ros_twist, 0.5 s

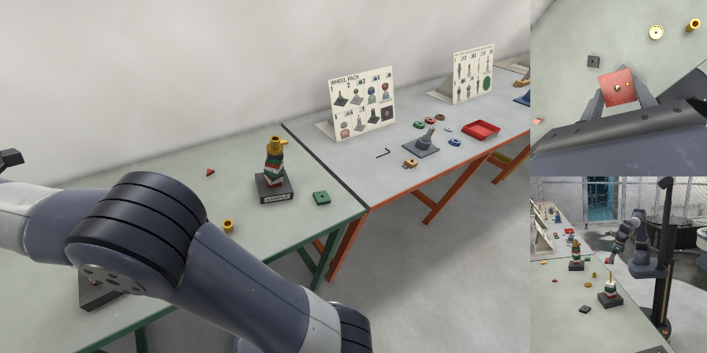R 401 499 297, 38 -9 -92, -21 -98 1, 54. Base. Camera 19 135 705, 69 -18 -70, -25 -97 0

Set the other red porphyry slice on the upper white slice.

twist: {linear: {x: -0.012, y: 0.017, z: -0.043}, angular: {x: 0.00, y: 0.00, z: -0.01}}
gripper: {position: 0.044}
cmd_vel: {linear: {x: 0.000, y: 0.000}, angular: {z: 0.000}}
